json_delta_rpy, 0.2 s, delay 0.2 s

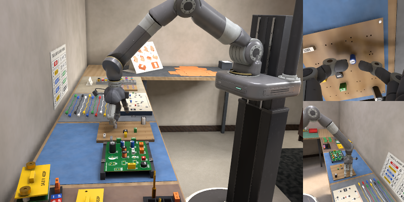R 622 -206 32, -3 -3 -100, -57 -82 4, 20, tips 0 -23 158, 30 123 158, 0 21 160, -30 124 158. Base. Camera 1043 994 518, -43 -85 -29, -90 44 3

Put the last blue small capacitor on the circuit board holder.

{"arm": {"position": {"x": -0.4, "y": -0.6, "z": -1.8}, "grip": 0.14}}
